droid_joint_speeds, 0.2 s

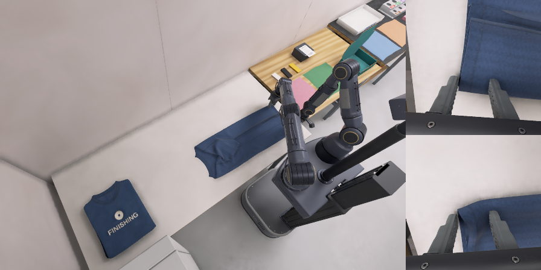R joints -11 47 -17 131 -37 4 37, 324 -176 23, 0 9 -100, 1 100 9, 43. L joints -35 98 7 25 -29 75 46, 544 -186 23, 0 9 -100, 1 100 9, 42. Torso joints 573. Base. Camera 72 816 1355, 36 -30 -88, -57 -82 4

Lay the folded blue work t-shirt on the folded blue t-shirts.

[-0.02, 0.02, -0.02, 0.01, 0.01, -0.03, 0.01, 0.61, 0.01, -0.01, -0.01, 0.04, 0.00, -0.04, 0.01, 0.62, 0.001, 0.000, 0.000, 0.00]
